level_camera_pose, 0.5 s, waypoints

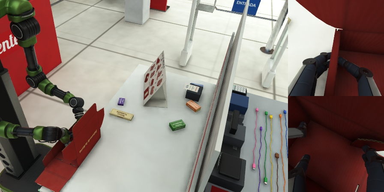R -347 1211 922, 49 87 3, 19 -7 -98, 126, tips 0 -76 145, 12 73 147, -12 74 147. L -256 1235 1051, 65 74 -17, -33 7 -94, 3, tips 0 11 142, 12 -9 145, -12 -9 146. Base. Camera 1261, 4 65 76, 100 -6 0
R413803481549587503519493402126t500500500i500500500m500500500 L436809513565574483467507406003t500500500i500500500m500500500 B500500500

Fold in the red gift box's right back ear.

R412794479542591502509498400126i500499501m500499500 L435813513566573483467507406000t500484492i500516493m500517492
